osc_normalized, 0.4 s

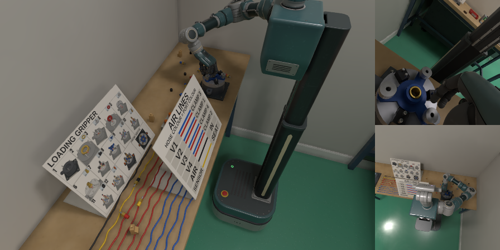R 358 -141 130, 1 0 -100, -100 4 -1, 33, tips 14 23 125, 24 71 126, 6 70 125, -10 40 66, -21 39 59. Base. Camera 95 901 884, 23 -64 -73, -94 -34 0

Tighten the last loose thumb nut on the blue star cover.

[0.001, 0.007, -0.053, 0.006, 0.002, 0.040, 0.32, 0.000, 0.000, 0.000, 0.000, 0.000, 0.000, 0.000, 0.000, 0.000, 0.000, 0.000, 0.000, 0.000, 0.000, 0.000, 0.000, 0.000, 0.000]
